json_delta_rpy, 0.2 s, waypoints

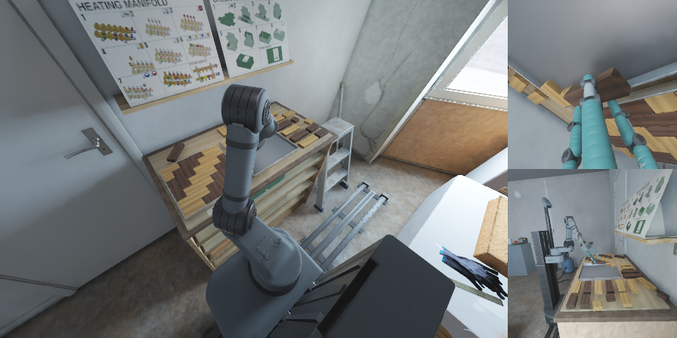R 543 -226 71, 56 0 -83, -83 -1 -56, 52. Base. Camera 1 120 660, 52 -41 -75, -62 -79 0

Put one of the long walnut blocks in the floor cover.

{"arm": {"position": {"x": 1.9, "y": -0.3, "z": -6.6}, "rotation": {"roll": 0.2, "pitch": 0.3, "yaw": -0.4}, "grip": 0.33}, "base": {"forward": 0.0, "left": -0.3, "turn_left": 0.0}}
